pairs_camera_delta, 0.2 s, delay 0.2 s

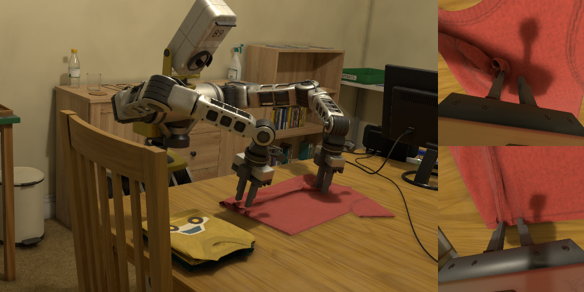R 70 150 1479, -23 89 40, 67 44 -60, 27. L 328 131 1687, -17 93 34, 30 37 -88, 30. Base. Camera 1302, 8 -96 -25

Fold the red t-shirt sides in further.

R: position x=+7 y=-13 z=-9 rotation rx=-2.9 ry=+0.6 rz=-3.2 | L: position x=+1 y=+4 z=-10 rotation rx=-4.0 ry=+1.9 rz=-2.8 grip=-3 | base forward=+0 left=+0 turn_left=+0.0
